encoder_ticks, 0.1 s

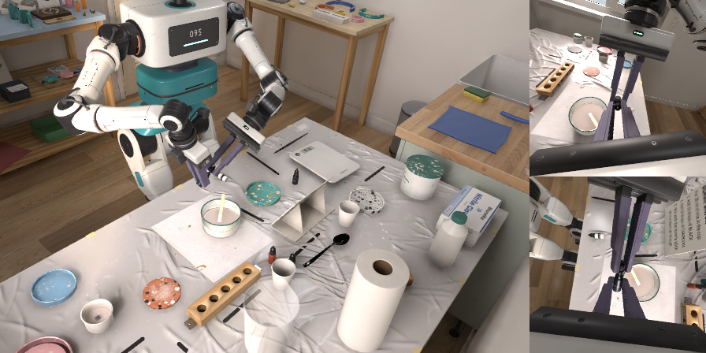R joints 62 50 -52 89 -90 96 -56, 492 -248 141, -4 34 -94, 100 2 -4, 20. L joints 55 0 -53 73 -102 63 163, 493 -208 162, -2 -82 -57, -91 -22 35, 16. Torso joints 338. Base. Camera 1276 -854 903, -54 60 -60, 70 71 8
2756,2618,1452,3062,1024,3140,1406,20,2669,2052,1448,2878,888,2769,3908,16,338,0,0,2048

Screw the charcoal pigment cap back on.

2756,2618,1452,3062,1024,3140,1406,18,2668,2051,1446,2879,886,2767,3910,14,338,0,0,2048
